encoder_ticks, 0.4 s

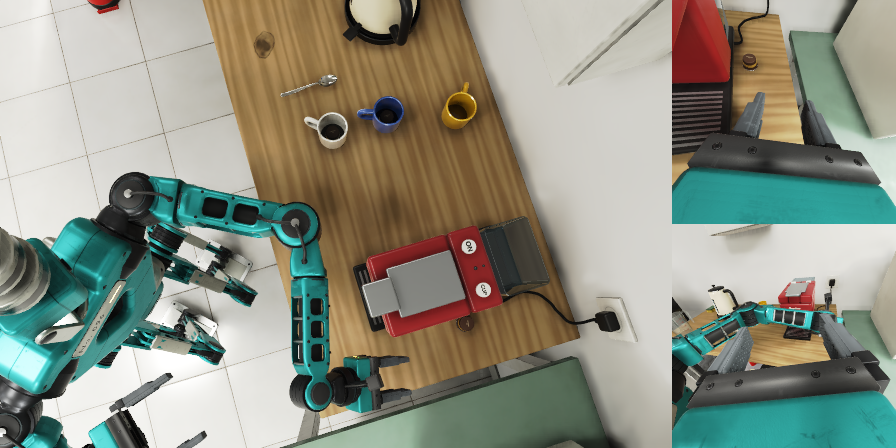R joints 67 26 -17 140 -109 78 29, 332 -24 323, 47 88 -11, 88 -46 5, 94. L joints 91 22 -88 82 -146 93 88, 651 165 103, 72 44 -55, 52 -86 -1, 52. Torso joints 125. Camera 461 246 1127, -7 12 -99, 88 47 0
2805,2339,1858,3645,811,2941,2378,94,3089,2295,1049,2980,387,3106,3047,52,125

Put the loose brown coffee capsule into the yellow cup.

2805,2340,1857,3645,813,2938,2378,94,3087,2211,899,2695,378,3024,3151,52,126
